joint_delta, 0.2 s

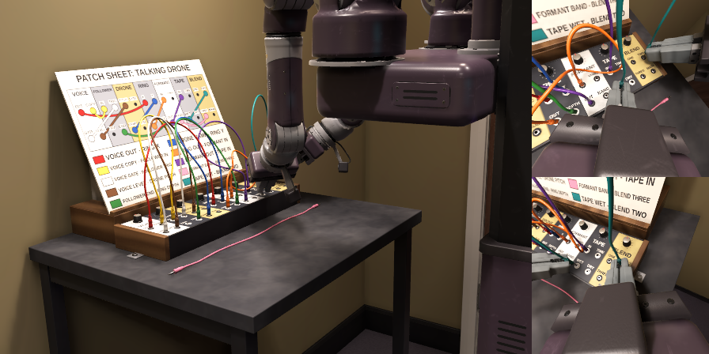R joints 22 65 32 91 -53 -56 -7, 482 -201 72, 65 45 -61, 57 -82 0, 6. L joints -36 52 56 72 -2 -52 1, 441 -95 72, 62 -48 -62, -61 -79 1, 6. Torso joints 842. Base. Camera -352 953 409, 58 -78 -24, -80 -59 -3

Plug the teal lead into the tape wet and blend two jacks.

R502499503503498499497494 L492498503503512498496494 B500500500
